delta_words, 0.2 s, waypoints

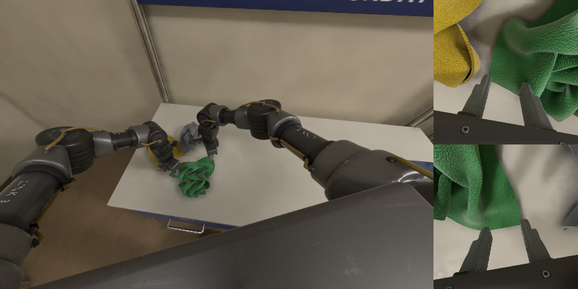R -37 730 453, 0 100 0, -32 0 95, 40. L -224 730 355, 0 100 0, 85 0 -53, 40. Base. Head -14 54. Camera 1604, 0 81 58, 100 0 0

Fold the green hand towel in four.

R right 1 down 15 ccw 1 L right 2 down 15 away 2 ccw 2 B500500500 E500500
